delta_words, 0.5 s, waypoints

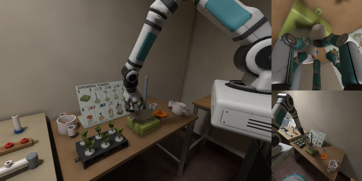R 2 330 703, 11 90 41, -42 -34 84, 45, tips 0 -30 146, 29 -10 146, 17 24 146, -19 25 146, -28 -9 145. Base. Camera 1254, 1 30 95, 100 -5 0

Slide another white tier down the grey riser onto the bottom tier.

R right 74 up 59 near 42 tipnear 8 cw 34 tipleft 12 open 16t500492500i508498501m505507500r496506500l491497501 B499500500
